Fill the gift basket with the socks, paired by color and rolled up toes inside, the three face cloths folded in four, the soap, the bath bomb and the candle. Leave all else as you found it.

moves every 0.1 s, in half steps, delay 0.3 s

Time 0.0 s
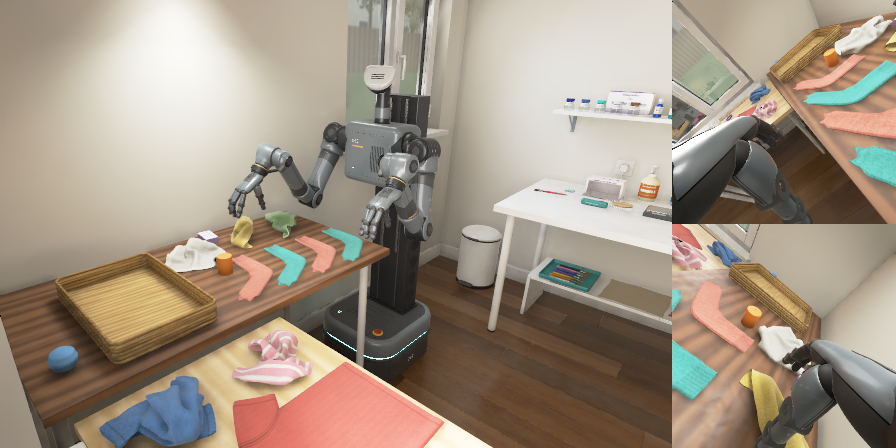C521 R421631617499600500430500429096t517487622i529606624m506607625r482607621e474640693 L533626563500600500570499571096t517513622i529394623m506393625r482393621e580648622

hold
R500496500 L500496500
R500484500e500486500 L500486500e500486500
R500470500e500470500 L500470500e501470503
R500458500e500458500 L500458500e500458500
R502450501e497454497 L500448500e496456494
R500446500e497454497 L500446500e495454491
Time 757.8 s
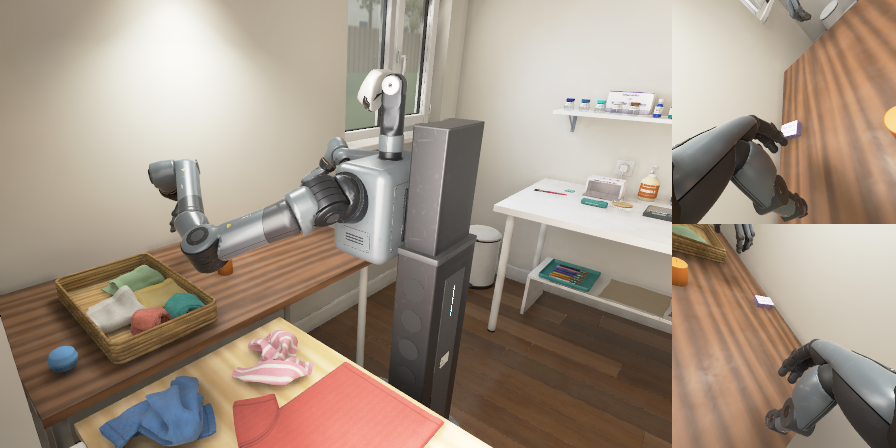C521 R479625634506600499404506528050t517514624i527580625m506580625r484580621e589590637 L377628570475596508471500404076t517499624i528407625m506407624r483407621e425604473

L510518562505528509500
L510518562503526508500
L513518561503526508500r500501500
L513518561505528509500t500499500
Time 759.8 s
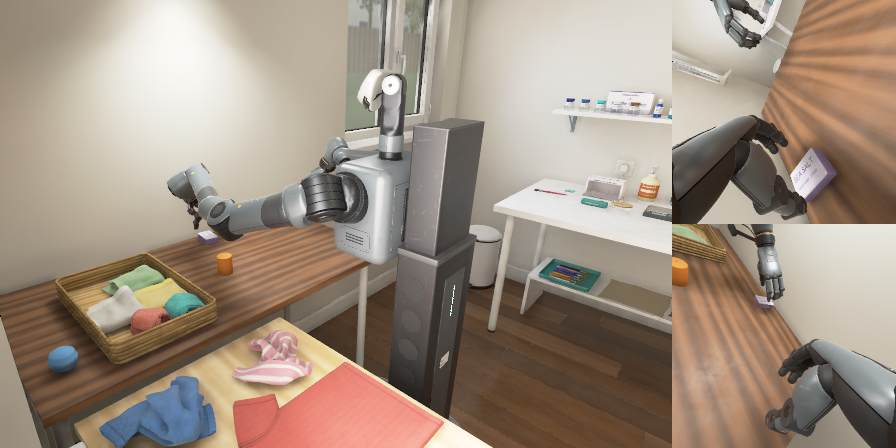C521 R479625634506600499404506528050t517514624i527580625m506580625r484580621e589590637 L383645613473590534422500438072t517497624i528409625m506409624r483409621e429602515

L496520509t500502500i500501500m500500501
L499514504i500500499
L500506500t500502500i500499500
Li500499500
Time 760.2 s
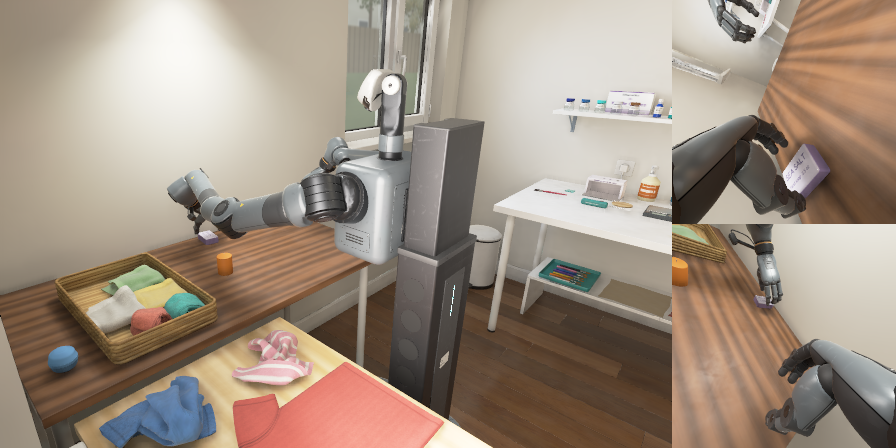C521 R479625634506600499404506528050t517514624i527580625m506580625r484580621e589590637 L382651615473590534422500438068t517495624i527410625m506410624r484410621e430602519

hold
Lm500500499
L499502502
L499506502498498499500i500501500
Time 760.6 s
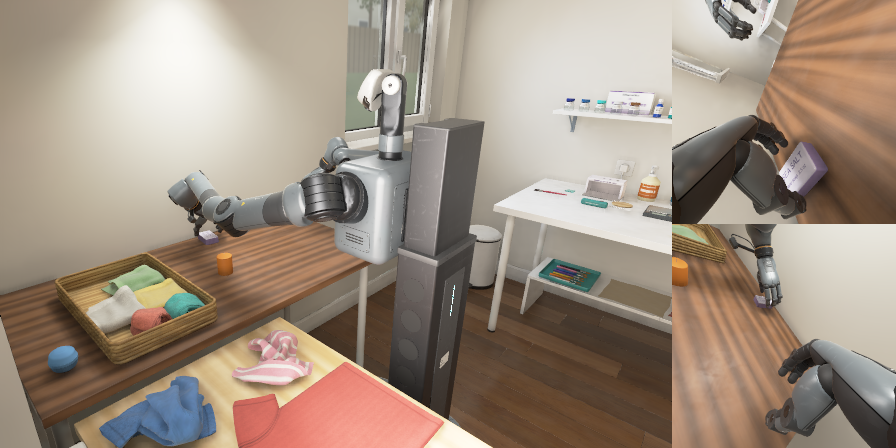C521 R479625634506600498404506528050t517514624i527580625m506580625r484580621e589590637 L382652616473590534422500438070t517496624i528410625m506410625r484410621e431602520

L499508502
L499508502m500501500
L499510504
L499510504i500501500r500501500
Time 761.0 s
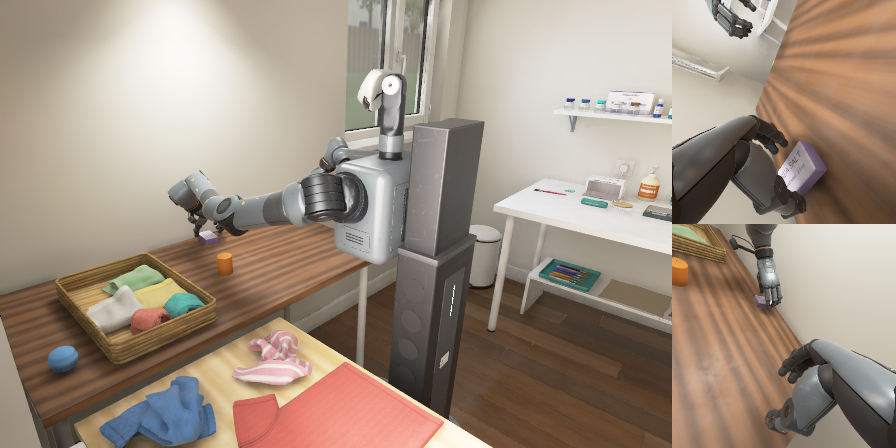C521 R479626634506600498404506528050t517514624i527580625m506580625r484580621e589590637 L382653616473590533422500437070t517496624i527410625m506410624r484410621e431602521

L499508502
L497508501
L497508501
L499508502
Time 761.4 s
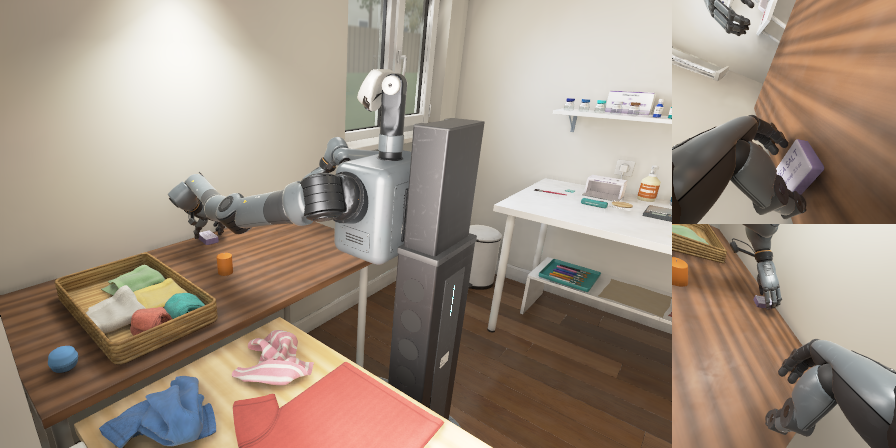C521 R479626634506600498404506528050t517514624i527580625m506580625r484580621e589590637 L381656617473590533422500437069t517496624i527411625m506411624r484410621e432601523

hold
hold
hold
Lt500498500i500502500m500503500r500503500
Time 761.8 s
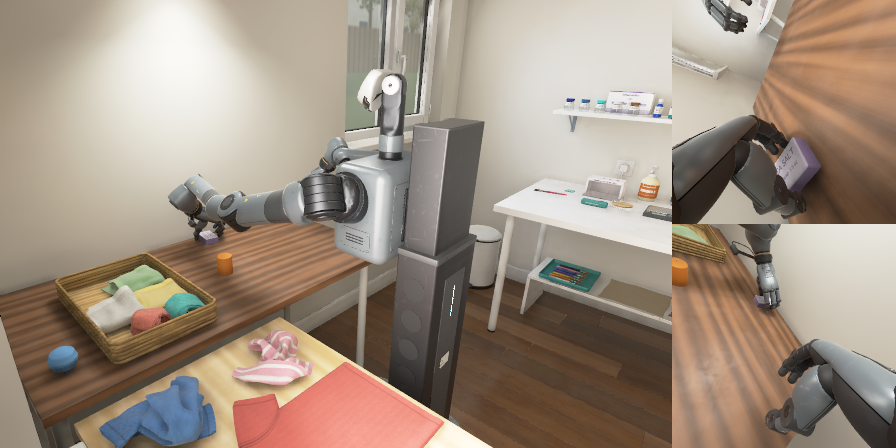C521 R479626634506600498404506528050t517514624i527580625m506580625r484580621e589590637 L381657617473590533422500437069t517496624i527411625m506411624r484411621e433600525

Lm500501500
Lt500493500i500505500m500502500
L500500500t500501500i500501500m500500501
Lt500497500i500503500m500502500r500503500
Lt500499500m500502500r500502500
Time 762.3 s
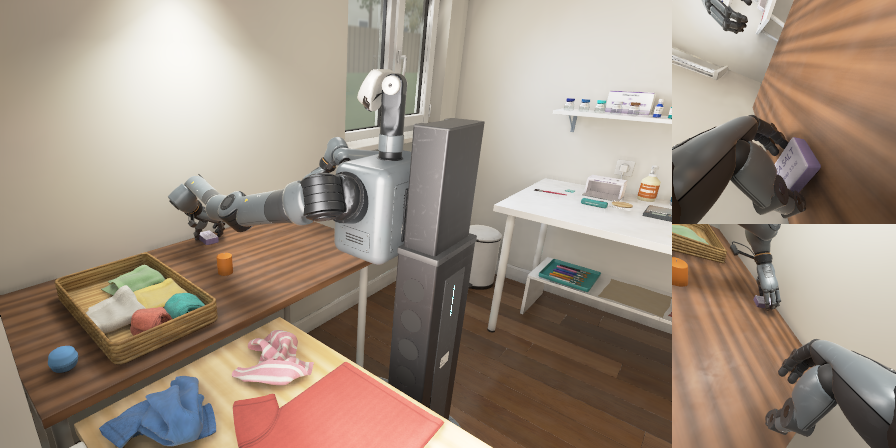C521 R479626634506600498404506528050t517514624i527580625m506580625r484580621e589590637 L381657617473590533422500437066t517495624i527413625m506412624r484413621e433600525

Lm500501500r500502500
Lt500494500i500504500m500502500
Lt500496500i500503500m500505500r500503500
Lt500498500m500501500r500503500
Lt500494500i500504500m500503500
Lt500500499i500501500m500501500
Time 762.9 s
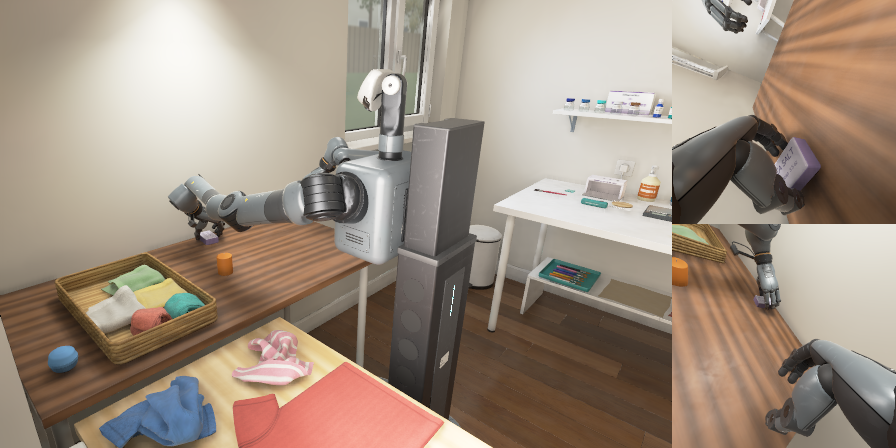C521 R479626634506600498404506528050t517514624i527580625m506580625r484580621e589590637 L381657617473590533422500437058t517491624i527417625m506414625r484416621e433600525

Lt500496500i500502500m500502500r501506500
Lt500495500i500503500m500502500
Lt500492500i500505500m500503500r501506500
Lm500504499r500504500
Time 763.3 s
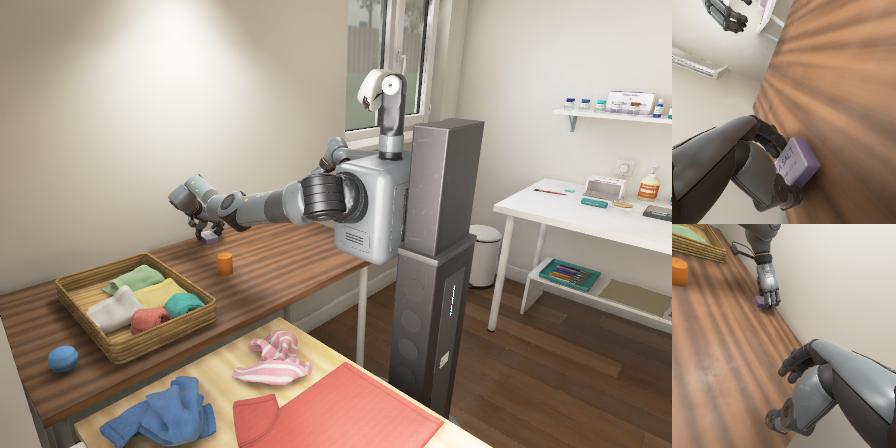C521 R479626634506600498404506528050t517514624i527580625m506580625r484580621e589590637 L381657617473590533422500437050t517486624i526421625m506418625r484418621e433600525

Lt501493499i500506499r500503500
Li499506499r500502500
Lt501493499m500503500
Lr500501500
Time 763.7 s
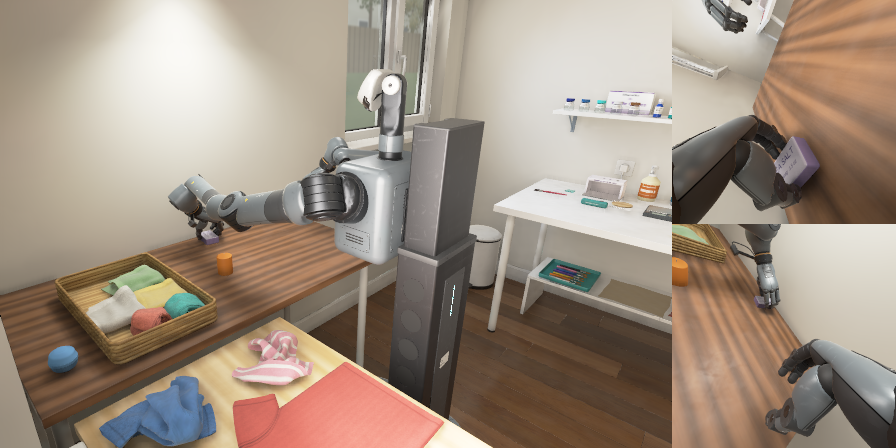C521 R479626634506600498404506528050t517514624i527580625m506580625r484580621e589590637 L381657617473590533422500437047t516484624i526421625m506420625r485425621e433600525

Lm500502500
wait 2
L501490498
L504482495
L505478493502500501500
L505478493
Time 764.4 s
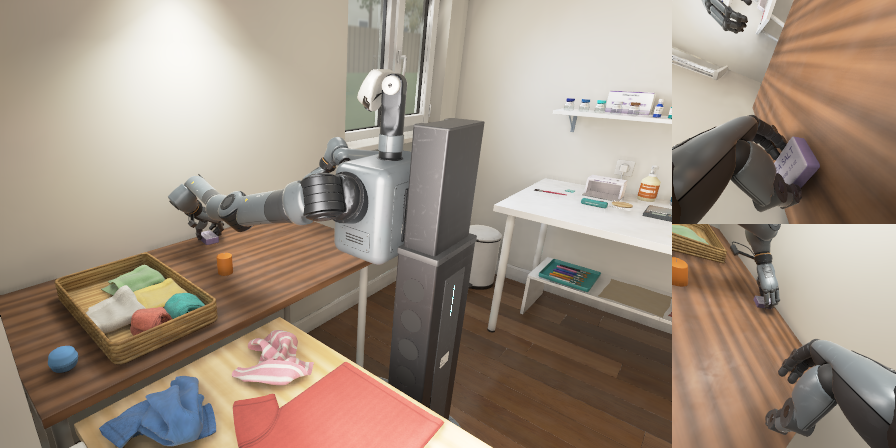C521 R479626634506600498404506528050t517514624i527580625m506580625r484580621e589590637 L381657617473590533422500437046t517484624i526422624m506421624r485428621e433600525

L504476495
L505476493
L505470483501494498500
L505464470500488500500e479514438
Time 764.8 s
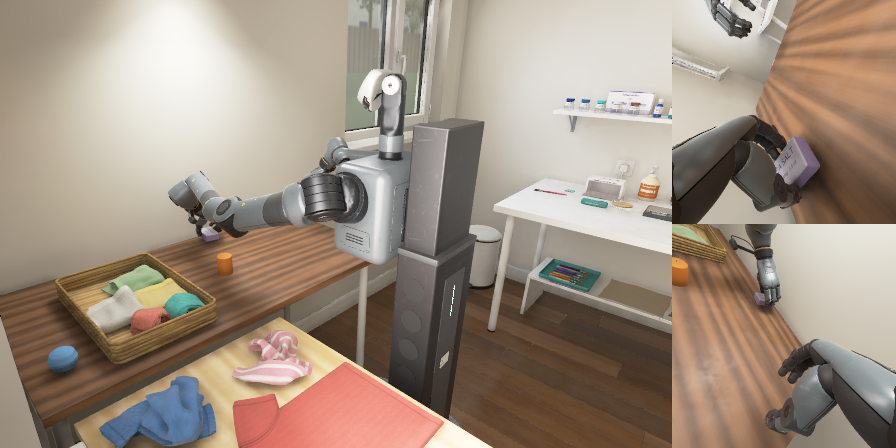C521 R479625634506600498404506528050t517514624i527580625m506580625r484580621e589590637 L382653616472590534422500437046t517484624i526422624m506421624r485428621e431602520

L506460464500486500500
L508458464500488500500
L507458466500488500500
L507460466501486498500
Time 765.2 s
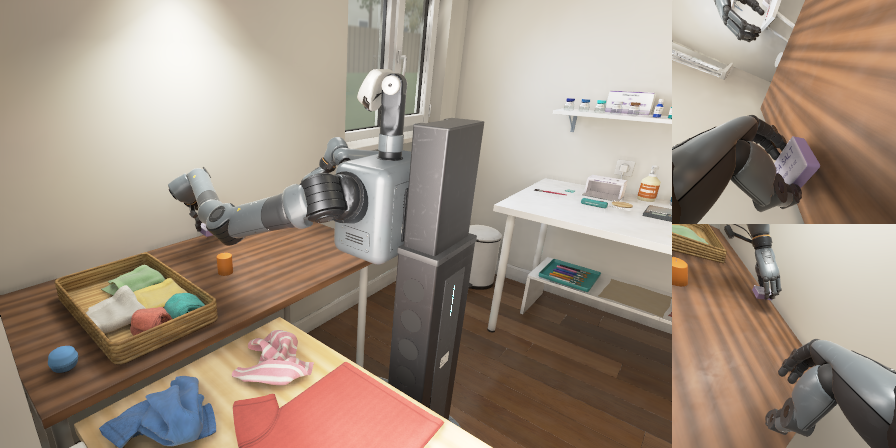C521 R479626635506600498404507528050t517514624i527580625m506580625r484580621e589590637 L383646611470590532426500433046t517484624i526422624m506421624r485428621e428605512

L506460464501486498500
L507462462500486500500
L502470451500478500500
L497480441500472500500
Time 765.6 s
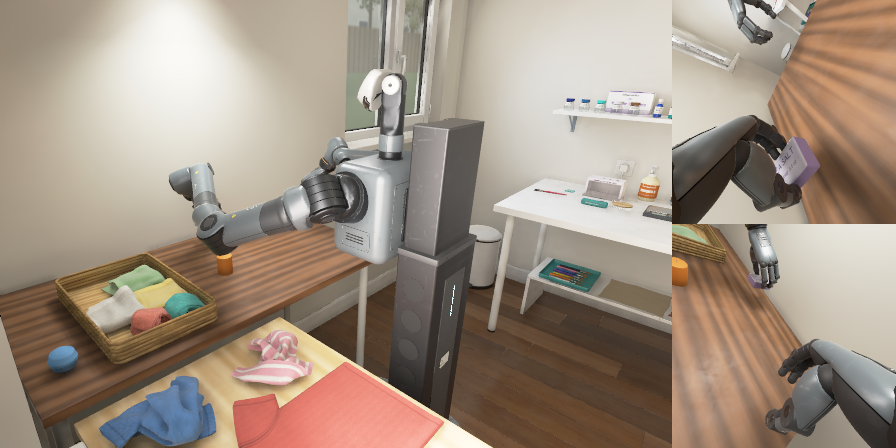C521 R479626634506600498404507528050t517514624i527580625m506580625r484580621e589590637 L384636603467590529434501425046t517484624i526422624m506421624r485428621e425606497

L496486434500468500500
L494486433500468500500
L496486434501468498500
L496486434501468498500
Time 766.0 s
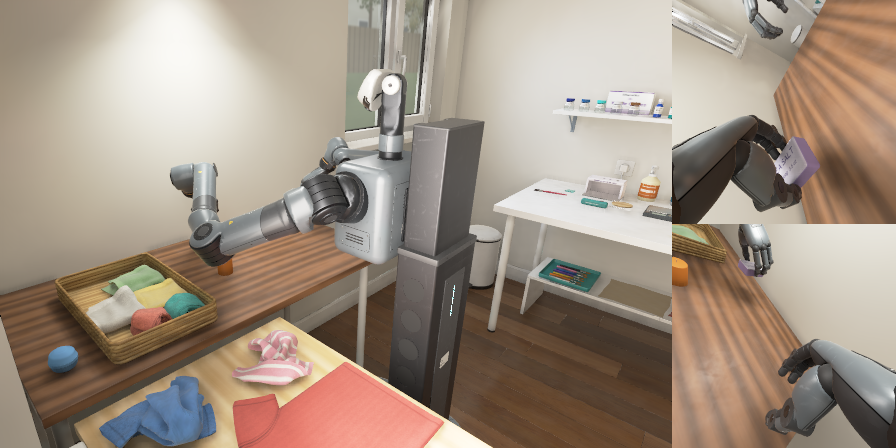C521 R479626634506600498404506528050t517514624i527580625m506580625r484580621e589590637 L384631592462590523447500415046t517484624i526422624m506421624r485428621e425608487

L496486434498468499500
L494486433498468499500
L494486433500468500500
L496488434500468500500
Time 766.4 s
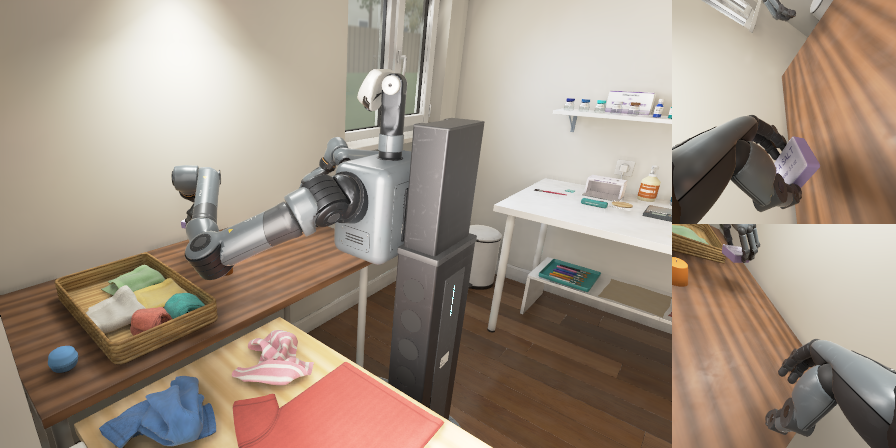C521 R479626634506600498404506528050t517514624i527580625m506580625r484580621e589590637 L383628577458590514470501405046t517484624i526422624m506421624r485428621e427608472

L494496433498466499500
L493504431498466499500
L494506429500466500500
L494506429500466500500
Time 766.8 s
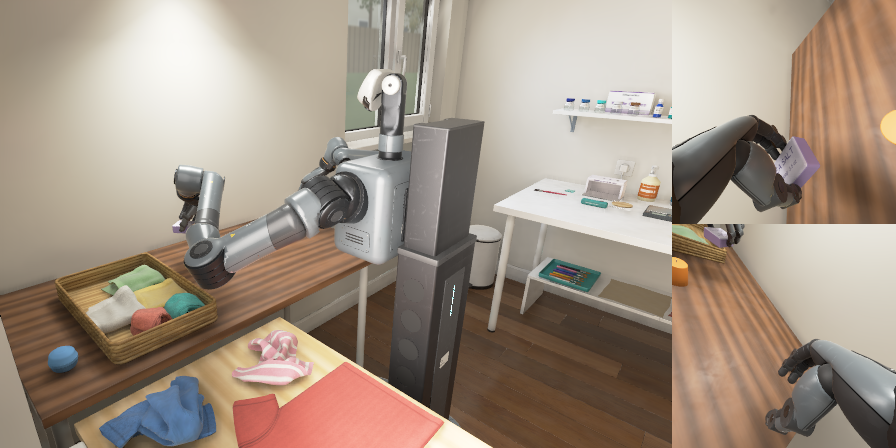C521 R479626634506600498404506528050t517514624i527580625m506580625r484580621e589590637 L382626562456590504494501400046t517484624i526422624m506421624r485428621e431607460

L493506431498464499500
L491508430498464499500
L491508430500464500500
L494508429500466500500
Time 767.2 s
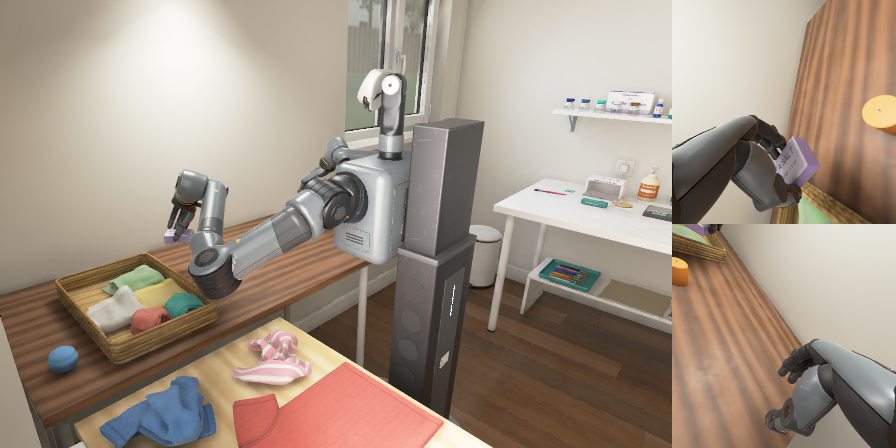C521 R479625634506600498404506528050t517514624i527580625m506580625r484580621e589590637 L380627547457590492520501402046t517484624i526422624m506421624r485428621e437607449

L494506429498466499500
L493508431498466499500
L492516443498472499500
L496526455500478500500
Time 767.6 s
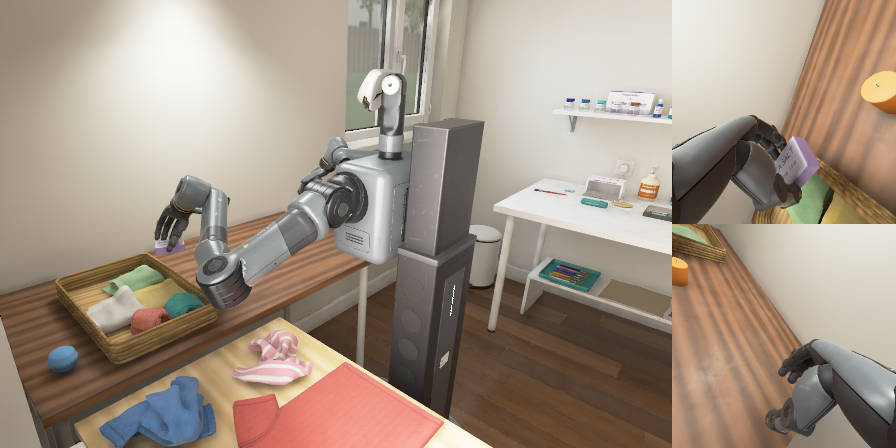C521 R479626634506600498404506528050t517514624i527580625m506580625r484580621e589590637 L379629531461590481545501411046t517484624i526422624m506421624r485428621e443608441

L496530460500480500500
L496530462498482499500
L496530462497482501500
L497530464499482502500
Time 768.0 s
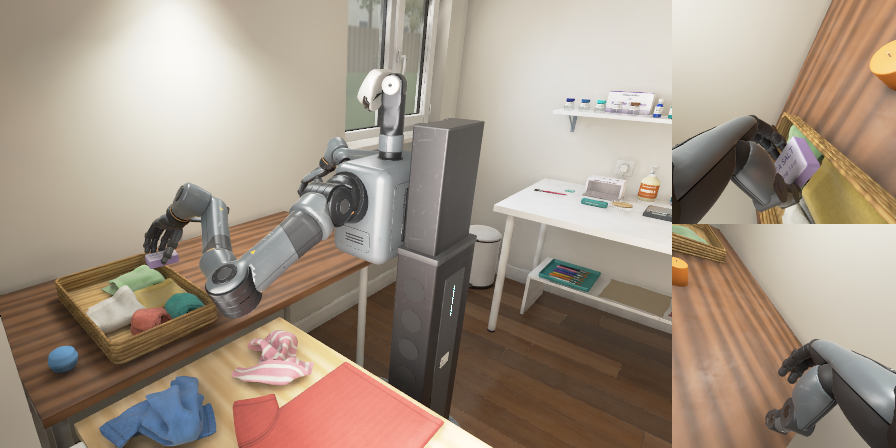C521 R479626634506600498404507528050t517514624i527580625m506580625r484580621e589590637 L378633519466590474562501421046t517484624i526422624m506421624r485428621e449610436

L498528478500490500500
L499526491
L499526497
L500524500
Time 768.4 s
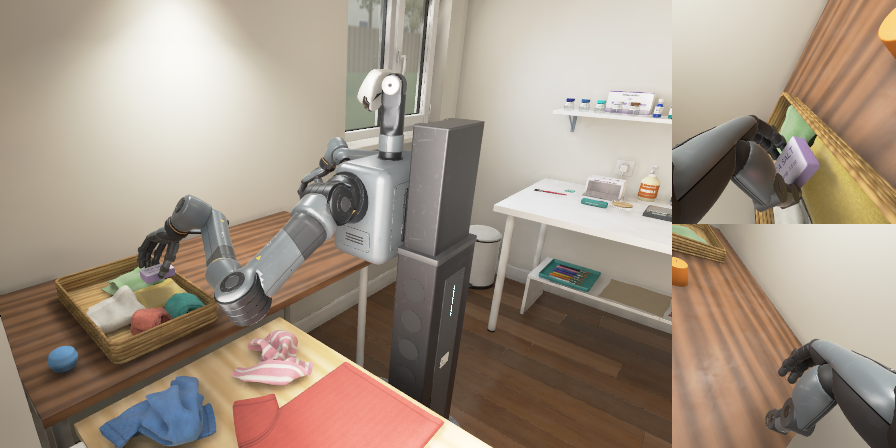C521 R479626634506600498404506528050t517514624i527580625m506580625r484580621e589590637 L377640511469590469572501430046t517484624i526422624m506421624r485428621e454613433

L500524500
L501522498
L501514498t502492499
hold
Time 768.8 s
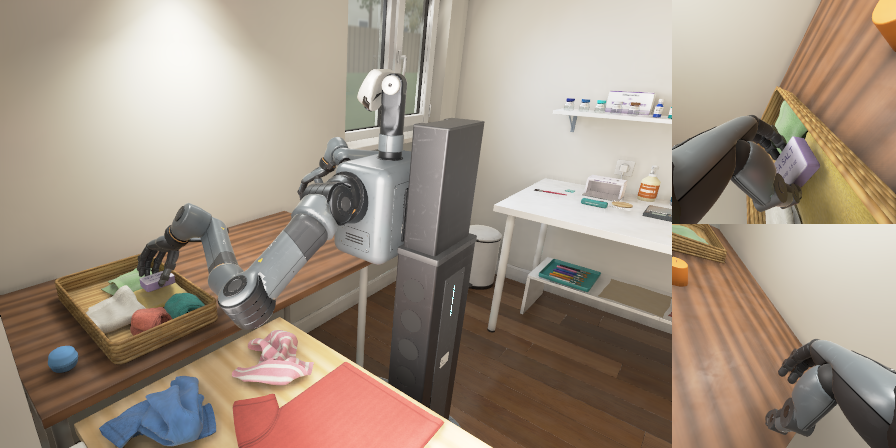C521 R479626634506600498404506528050t517514624i527580625m506580625r484580621e589590637 L377645510470590469572500430046t517484624i526422624m506421624r485428621e456614433

hold
hold
L500500500
L500504500
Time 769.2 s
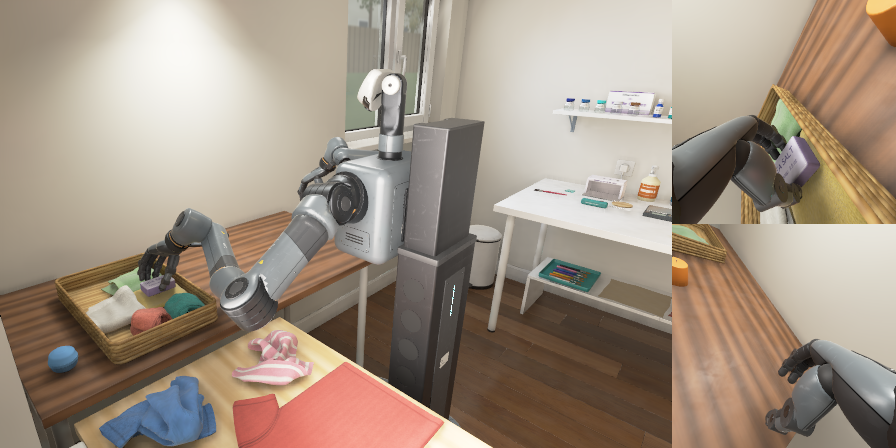C521 R479626634506600498404506528050t517514624i527580625m506580625r484580621e589590637 L377648510470590469572500430046t518484623i526422624m506421624r485428621e457615433

L500506500
L500506500
L500508500
L500508500500498500500
L500508500
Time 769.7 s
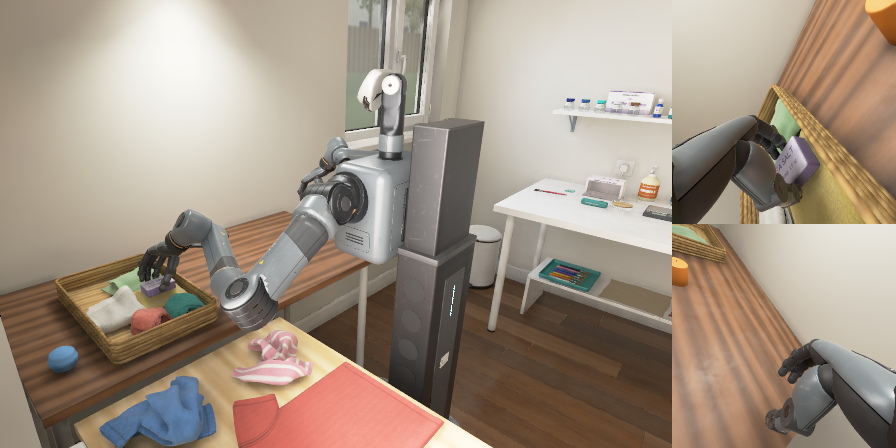C521 R479626634506600498404506528050t517514624i527580625m506580625r484580621e589590637 L377649510470590469572500430046t518484623i526422624m506421624r485428621e457616433

L499508502
L499508502t500492499
L500508500
L500498500
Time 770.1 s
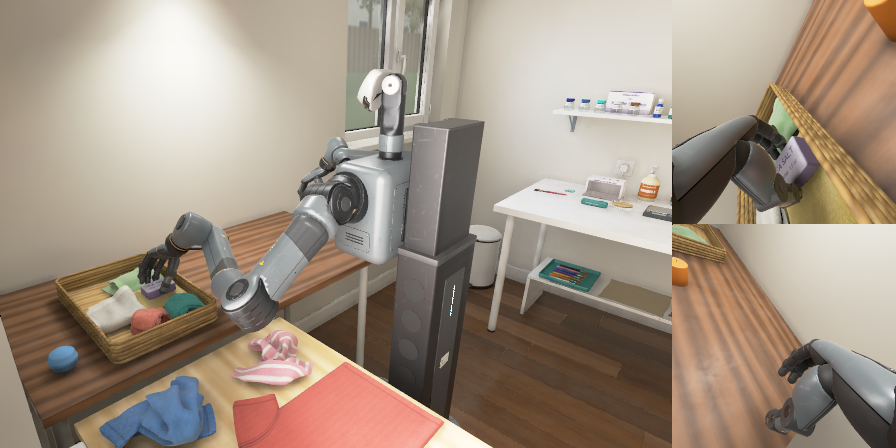C521 R479625634506600498404506528050t517514624i527580625m506580625r484580621e589590637 L377651510470590469572500431046t518484623i526422624m506421624r485428621e457616433

hold
hold
hold
hold
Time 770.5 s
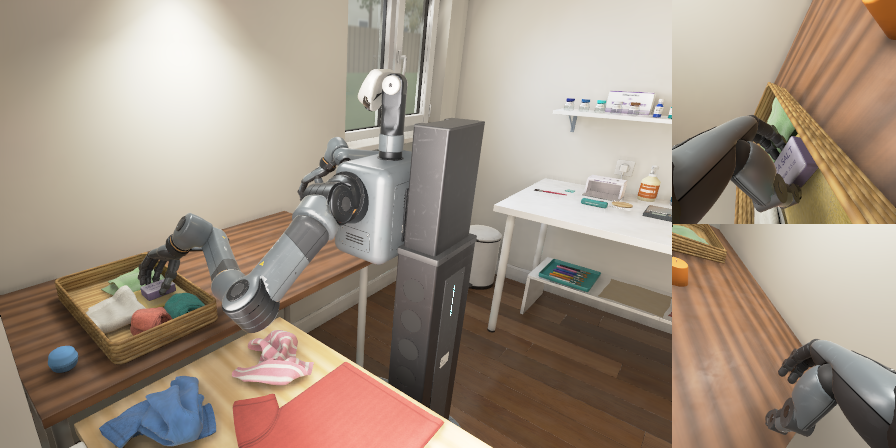C521 R479625634506600498404506528050t517514624i527580625m506580625r484580621e589590637 L377651510470590469572500431046t517484623i526422624m506421624r485428621e457617434

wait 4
L500500500500502500500t501494500i500504500m500501500
Lt500498500i500501500
Lt500501500i500499500m500499500r500499500
Lt500501500i500499500r500498500
L500498500r500499500
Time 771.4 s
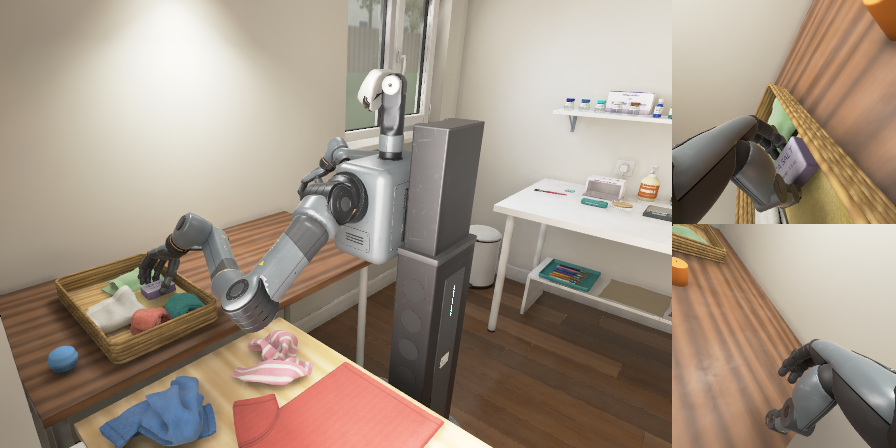C521 R479625634506600498404506528050t517514624i527580625m506580625r484580621e589590637 L377651510470590469572500430046t517484623i526422624m506421624r485428621e457616433

L502486501i500499500m500499500r500499500
L503474503t500502500i500497500m500497500r500497500
L505468504t500509500i501492500m500492500r499488500
L505464504t500503500i500498500m500498500r499492500
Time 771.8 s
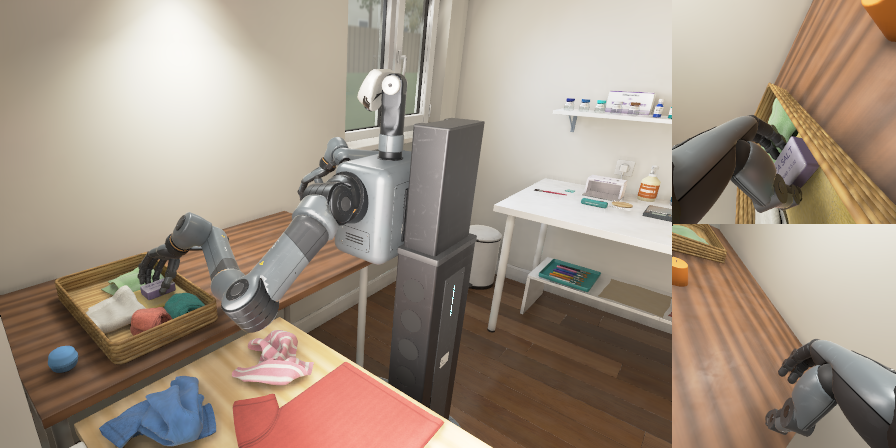C521 R479626634506600498404506528050t517514624i527580625m506580625r484580621e589590637 L377651510470590469572500430049t516486624i527421625m506420625r485426621e457616433

L504460501497500501500t500506500i501495500m500494500r499490500
L504458500t500502500i500498500m500497500r500495500
L503456497500500500500t500508500i501492500m500492500r499491500
L503456497t500502500i500498500m500498500r500498500
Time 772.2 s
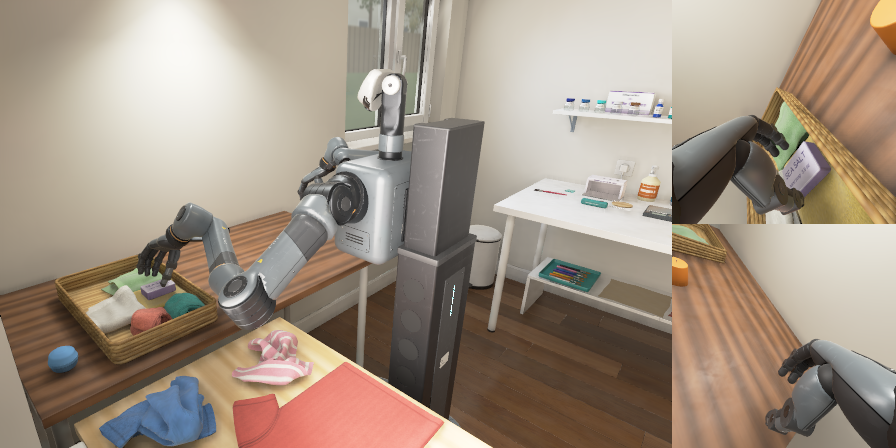C521 R479625634506600498404506528050t517514624i527580625m506580625r484580621e589590637 L378643511469590469572500430059t516491624i527416625m506415625r484417621e456615433

L503454497t500506500i501494500m500495500r499494500
L503458499
L503474499
hold
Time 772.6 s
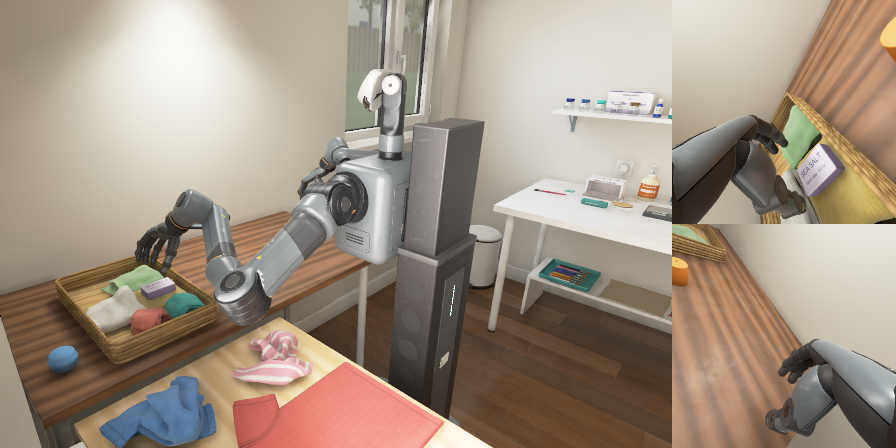C521 R479625634506600498404506528050t517514624i527580625m506580625r484580621e589590637 L378633510469590468572500430071t516497624i528410625m506409625r484410621e454611433

hold
hold
L493494469503498499500t501501500m500499500
L486488438503496497500i500499500r500499500
L484486425503496497500
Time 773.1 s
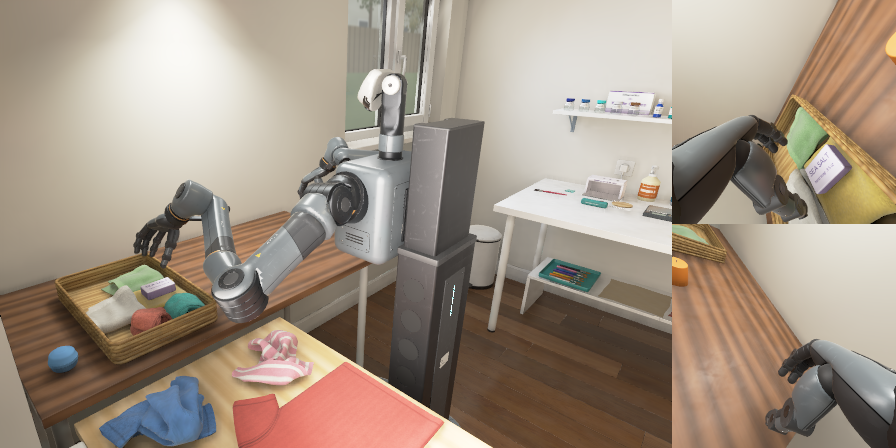C521 R479625634506600498404506528050t517514624i527580625m506580625r484580621e589590637 L379629510469590468572500430078t516500624i528406625m506406625r483406621e453611433

L484486425503496497500t500501500i500499500m500499500r500499500
L486486428503494497500i500499500
L485486430503494497500t500501500i500499500m500499500r500499500
L485486430503496497500
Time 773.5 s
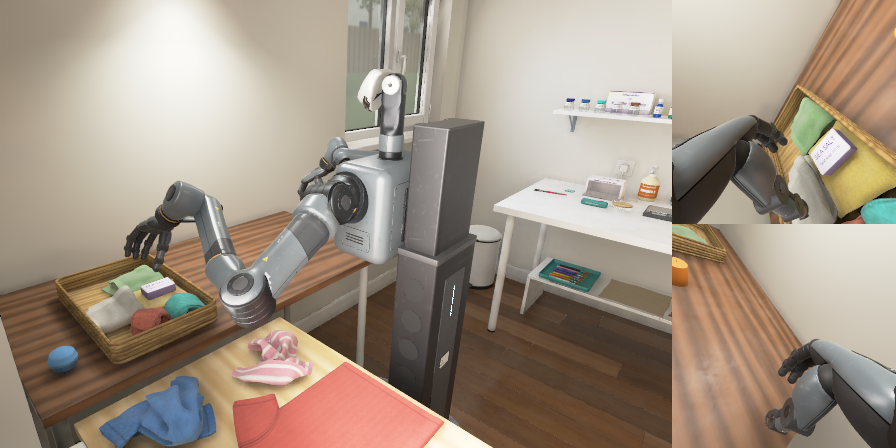C521 R479625634506600498404506528050t517514624i527580625m506580625r484580621e589590637 L376627499471591470573500432079t517501624i528406625m506405625r483405621e458612430

L484486427501496496500i500499500m500499500r500499500
L483494424501494496500
L481504424503492497500t500501500
L479508423503492497500e519500490
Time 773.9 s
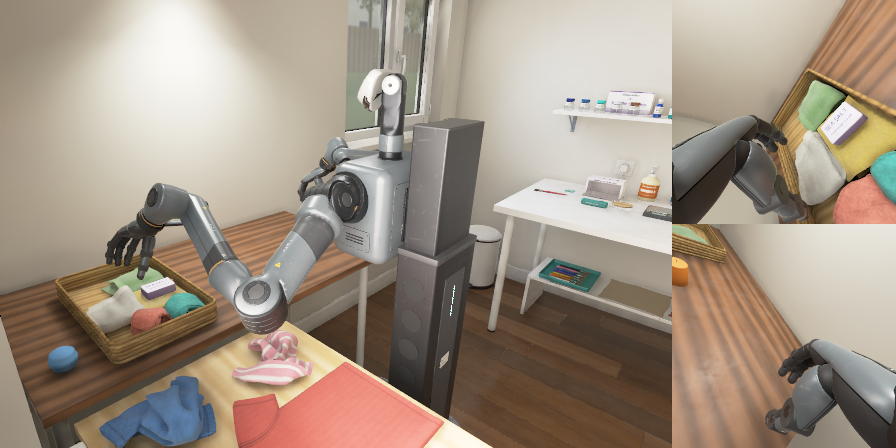C521 R479626634506600498404506528050t517514624i527580625m506580625r484580621e589590637 L373624482475593472575501434081t517502624i528405625m506404625r483404621e466613426

L479510423503492497500m500499500r500499500e517496490
L481508424503494497500e513498494
L481508422503494497500i500499500
L481508424503492499500
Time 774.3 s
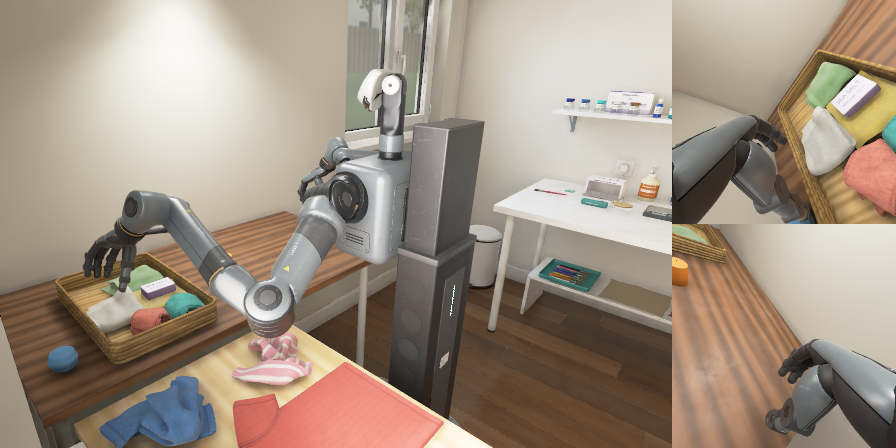C521 R479626634506600498404506528050t517514624i527580625m506580625r484580621e589590637 L369624467478594473578500438083t517503624i528404625m506404625r483404621e469614425

L479510427503492499500
L479514449
L479518472
L479522483
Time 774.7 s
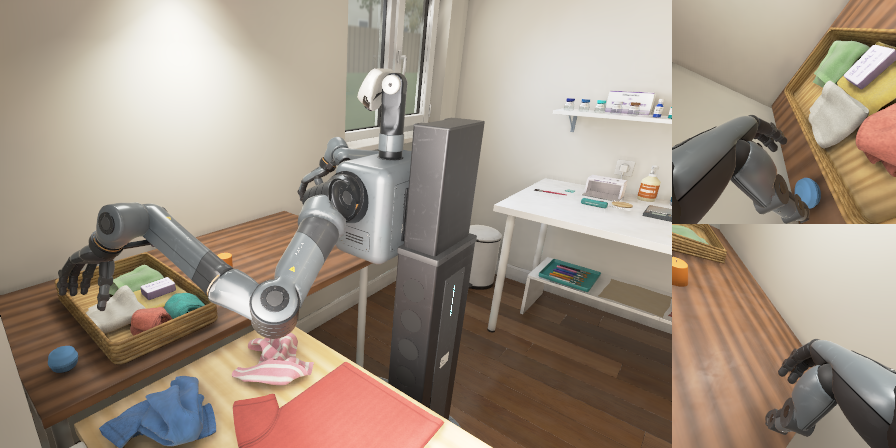C521 R479625634506600498404506528050t517514624i527580625m506580625r484580621e589589637 L365626450481595474582500442084t517503624i528403625m506403625r483403621e471613424

L478524485
L478522485
L480520486500500500500
L488512491
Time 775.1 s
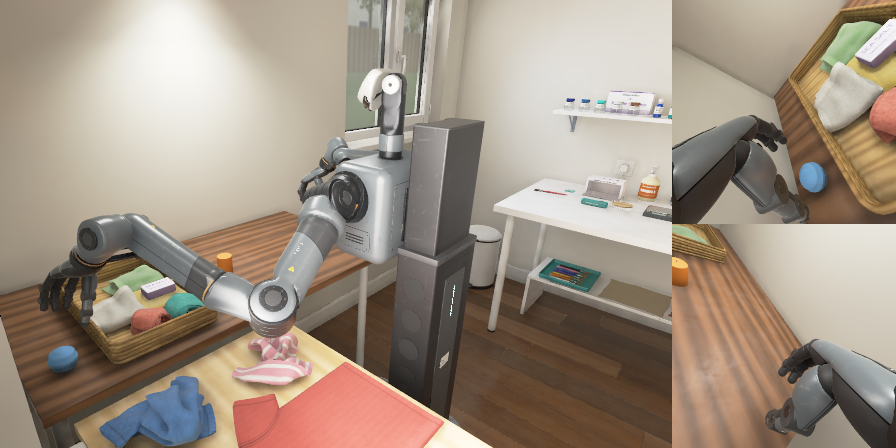C521 R479626634506600498404506528050t517514624i527580625m506580625r484580621e589589637 L360631442482595475583500444084t517503624i528403625m506403625r483403621e469613425

L497504497
hold
hold
L494514498i500501500
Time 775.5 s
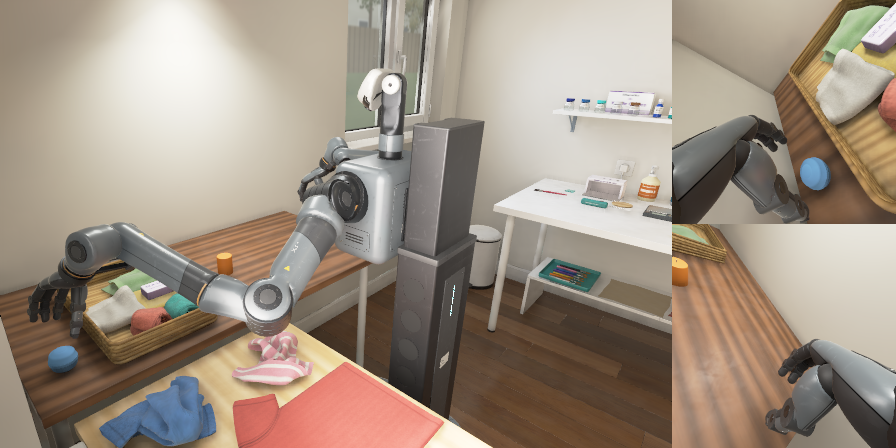C521 R479625634506600498404506528050t517514624i527580625m506580625r484580621e589589637 L356634439483595475583500444084t517503624i528403625m506403625r483403621e467613425

L490528498t500499500
L487534499
L487534499r500501500
L488534497m500501500
L489534496m500500499
